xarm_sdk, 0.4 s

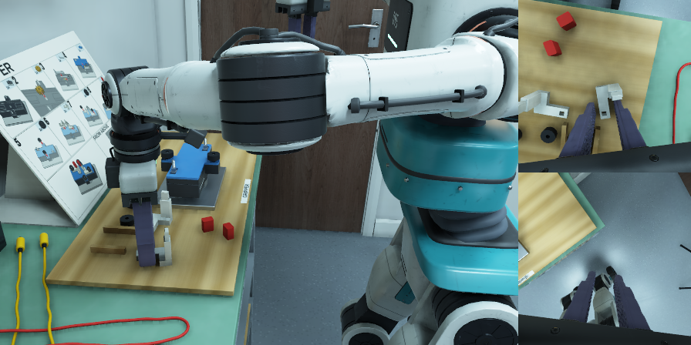R 301 -302 209, 0 0 -100, -66 -75 0, 31. L 511 208 26, 0 1 -100, -33 94 0, 31. Base. Camera 278 780 469, 9 -89 -45, -99 -11 3
right.set_servo_cartesian([301.4, -301.6, 209.3, -180.0, -0.1, -41.3])
right.set_gripper_position(209)
left.set_servo_cartesian([511.0, 207.7, 25.8, 179.8, 0.3, -160.6])
left.set_gripper_position(209)
base.move(0.0, 0.0, 0.0)

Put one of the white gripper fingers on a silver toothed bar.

right.set_servo_cartesian([301.3, -301.3, 209.2, -180.0, -0.1, -41.3])
left.set_servo_cartesian([511.1, 207.8, 26.1, 179.8, 0.4, -160.6])
left.set_gripper_position(3)
